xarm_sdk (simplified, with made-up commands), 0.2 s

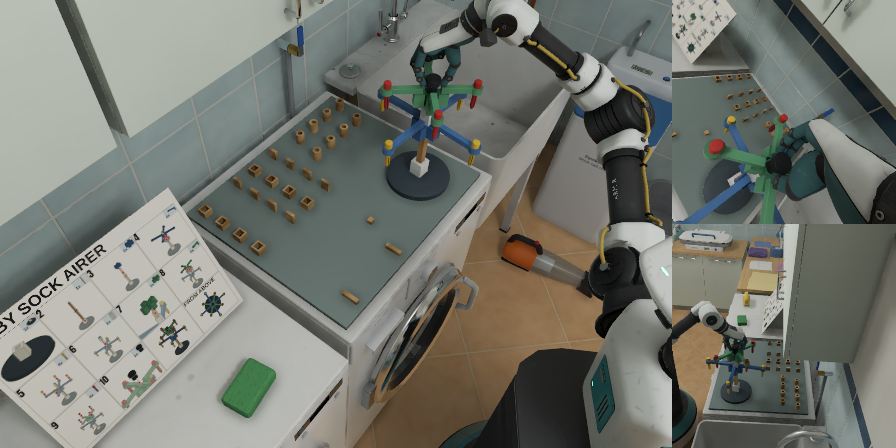R 386 -615 1163, 0 0 -100, 99 -12 0, 26, tips 15 26 124, 24 67 125, 6 67 125, -10 42 56, -22 42 51. Base. Camera 463 367 1901, 8 -61 -79, -99 -13 0
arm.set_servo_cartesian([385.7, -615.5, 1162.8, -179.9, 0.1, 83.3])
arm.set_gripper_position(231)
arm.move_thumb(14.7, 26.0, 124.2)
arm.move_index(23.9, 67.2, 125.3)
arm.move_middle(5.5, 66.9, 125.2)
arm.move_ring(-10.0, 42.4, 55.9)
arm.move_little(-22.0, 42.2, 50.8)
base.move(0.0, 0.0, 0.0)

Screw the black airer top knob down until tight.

arm.set_servo_cartesian([385.6, -615.3, 1163.5, -179.8, 0.0, 86.4])
arm.set_gripper_position(109)
arm.move_thumb(15.3, 29.0, 123.7)
arm.move_index(23.4, 65.7, 124.8)
arm.move_middle(5.6, 65.4, 124.7)
arm.move_ring(-10.1, 42.5, 55.8)
arm.move_little(-21.6, 42.2, 50.6)
base.move(0.0, -0.1, 0.0)
